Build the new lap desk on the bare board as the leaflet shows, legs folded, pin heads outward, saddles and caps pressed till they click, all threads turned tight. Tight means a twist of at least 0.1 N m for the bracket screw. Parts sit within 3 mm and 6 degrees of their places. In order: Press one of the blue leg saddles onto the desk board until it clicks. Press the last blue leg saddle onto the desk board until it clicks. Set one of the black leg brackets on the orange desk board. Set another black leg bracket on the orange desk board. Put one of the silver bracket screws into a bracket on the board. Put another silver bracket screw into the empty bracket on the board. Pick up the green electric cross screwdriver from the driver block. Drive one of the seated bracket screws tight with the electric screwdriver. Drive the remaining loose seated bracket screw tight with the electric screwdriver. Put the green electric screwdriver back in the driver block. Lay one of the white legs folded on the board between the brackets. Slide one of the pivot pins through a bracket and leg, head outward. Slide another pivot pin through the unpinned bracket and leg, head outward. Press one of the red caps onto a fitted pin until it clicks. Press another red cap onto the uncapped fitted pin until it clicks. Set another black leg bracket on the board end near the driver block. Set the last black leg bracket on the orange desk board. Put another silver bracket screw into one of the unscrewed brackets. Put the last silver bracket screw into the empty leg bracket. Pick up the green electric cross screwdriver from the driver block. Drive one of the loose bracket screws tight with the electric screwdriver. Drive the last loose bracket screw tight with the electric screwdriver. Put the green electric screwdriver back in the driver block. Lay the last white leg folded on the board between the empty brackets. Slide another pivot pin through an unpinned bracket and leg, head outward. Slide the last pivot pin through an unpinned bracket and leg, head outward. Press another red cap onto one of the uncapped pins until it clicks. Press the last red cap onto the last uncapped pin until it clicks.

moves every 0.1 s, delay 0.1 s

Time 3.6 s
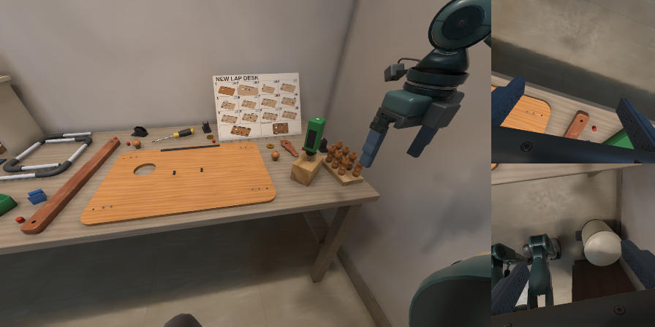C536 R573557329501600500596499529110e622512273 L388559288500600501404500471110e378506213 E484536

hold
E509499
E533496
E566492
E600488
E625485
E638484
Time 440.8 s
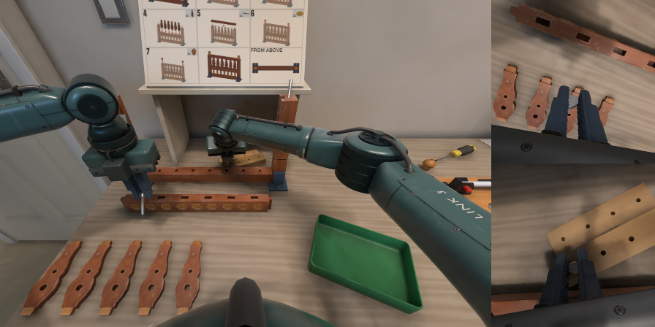C540 R486605381494586551599500511012e551552311 L444586322500600500599500511012e382535279 E500540

R500483500
R500482497
R501475482
R502469466
R502472453 L500500500
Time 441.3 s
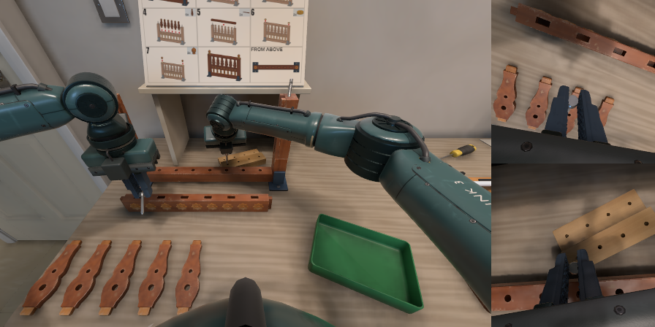C540 R486594376494586551599500511012e554546312 L445585322500600500599500511012e382535279 E500540

R501481447
R500488444e517489499
R500492447
R500496465
hold
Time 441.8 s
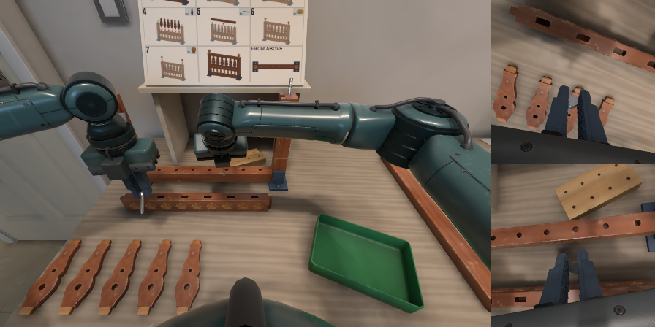C540 R487585350494586551599500512012e564540312 L444585322500600500599500511012e382534279 E500540

hold
R500501500499500500500
hold
R500500500
hold
B500498499
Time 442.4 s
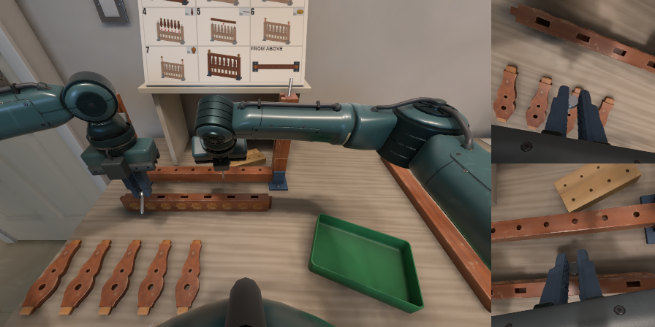C540 R487585348494586550599500511012e564540312 L444585322500600500599500511012e382534279 E500540

B500496497
B499493496
B499490494
B499487492
B499484490
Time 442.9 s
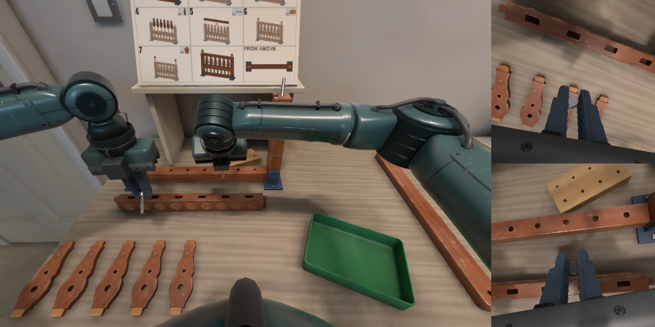C540 R487585348494586550599500511012e563540312 L445585322500600500599500511012e381534279 E500540

B498481488
B497479487
B497476485
B497474483
B497472482
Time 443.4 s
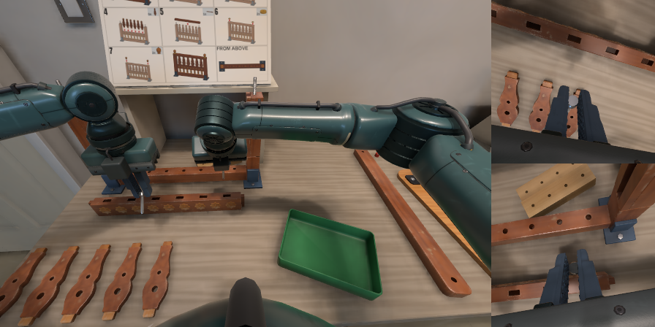C540 R487585348494586550599500511012e562540312 L445585322500600500599500511012e380534278 E500540

B497470481
B497468480
B497465478
B496464477
B496463477
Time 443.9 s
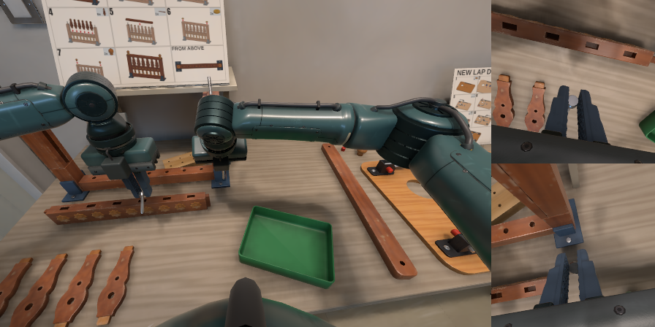C540 R487585348494586550599500511012e561540312 L445585322500600500599500511012e379534278 E500540

B495462476
B495461475
B495460475
B496459475
B496459474
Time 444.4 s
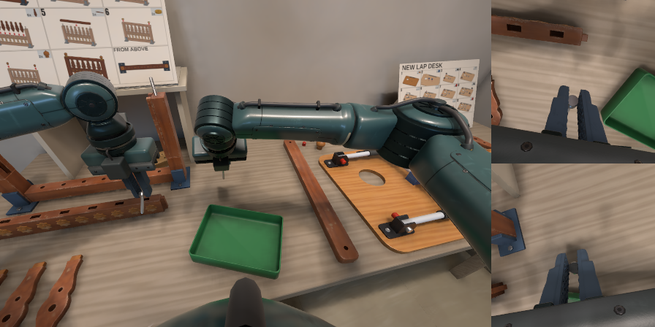C540 R487585348494586550599500511012e561540313 L445585322500600500599500511012e379534278 E500540

B496459474
B495459474
B495459474
B495460474
B496461475
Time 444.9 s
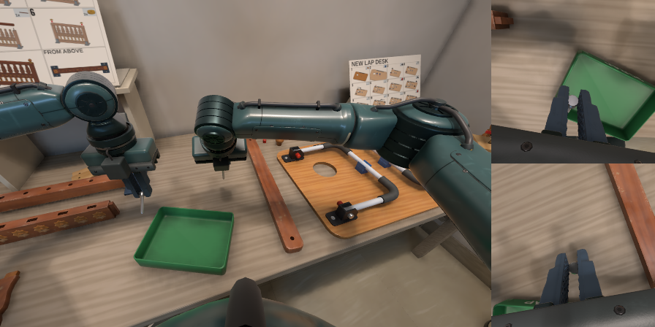C540 R487585348494586550599500511012e561540313 L444585322500600500599500511012e379534278 E500540

B496461476
B496462476
B496464477
B496466478
B496467480
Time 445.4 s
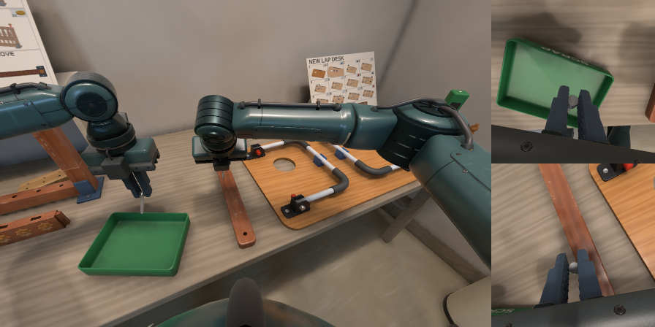C540 R486585348494586550599500511012e561540312 L444585322500600500599500511012e379534278 E500540

B497469481
B497471482
B497473483
B497476484
B498478486
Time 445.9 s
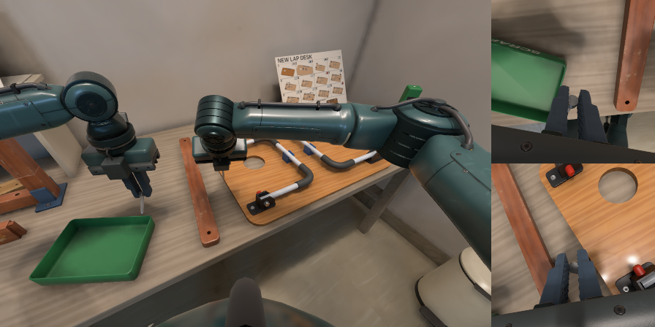C540 R487585348494586550599500511012e562540312 L444585322500600500599500511012e380534278 E500540

B498481488
B499483490
B499486491
B499489493
B499493495
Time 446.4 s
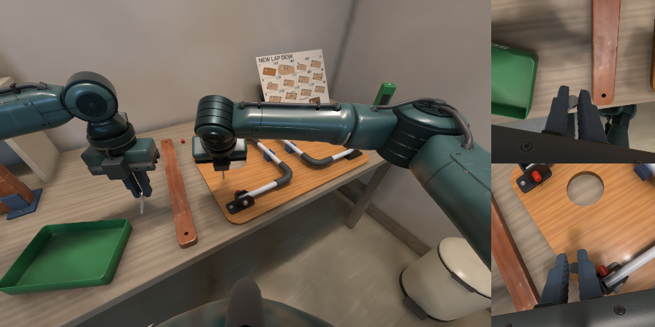C540 R486585348494586550599500511012e563540312 L444585322500600500599500511012e381534279 E500540

B499496497
hold
hold
hold
hold
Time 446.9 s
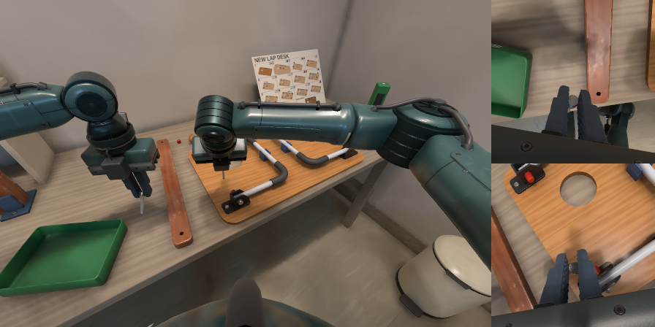C540 R487585348494586550599500511012e564540312 L444585322500600500599500511012e382534279 E500540

hold
R523500501501506505500
R546500503503513510500
R558501503503516512500
R556501502503516512500e556507483
R553502501503515512500
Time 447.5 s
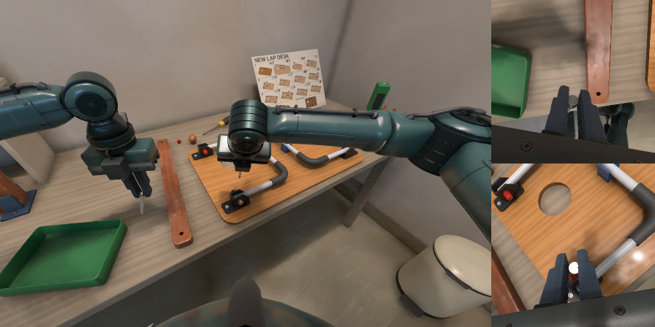C540 R502585349492584554599511497012e580543309 L444585322500600500599500511012e381534279 E500540

R553502501502515513500
R551502500501515514500
R550503501501515513500
R548503501501514513500e541508465
R547504502501514514500e539505462
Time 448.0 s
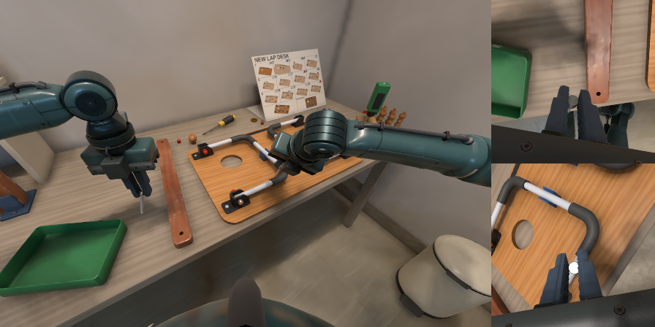C540 R529586350488579560589535472012e607548295 L444585322500600500599500511012e382534279 E500540

R545504503501514514500e536502461
R543504504501514514500
R540504504500513515500
R539504505500513515500
R538505506500513515500
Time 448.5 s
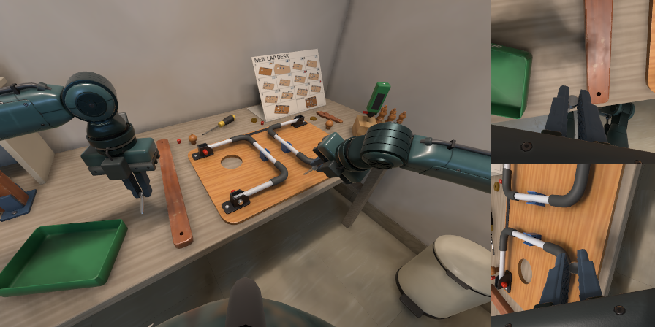C540 R553588351484574565568556453012e624550275 L444585322500600500599500511012e382534279 E500540

R536505506499513515500
R534505507499513516500
R533505509499513516500
R531506509499512515500
R529506509498512515500
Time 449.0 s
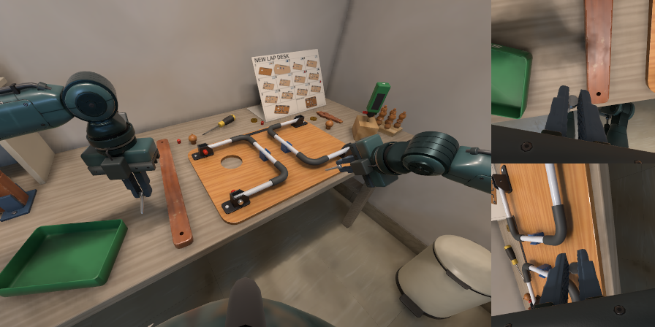C540 R571591355479570568537570439012e631550261 L444585322500600500599500512012e382534279 E500540

R527505510498512516500
R525505511498512516500
R524506512498511516500
R522506512497511516500
R520506513497511516500
